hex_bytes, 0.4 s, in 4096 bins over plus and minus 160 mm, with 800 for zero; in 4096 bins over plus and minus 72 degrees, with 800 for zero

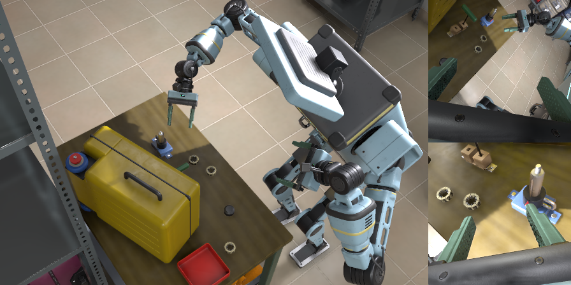R -74 1537 1174, -10 60 -79, -99 0 12, 69. L 268 1253 822, -60 55 58, 41 -42 81, 110. Base. Camera 1630, 3 82 58, 100 -4 0

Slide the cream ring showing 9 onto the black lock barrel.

84D6C09A981D7BE7EF5F58008008008008008000007FF7FC800
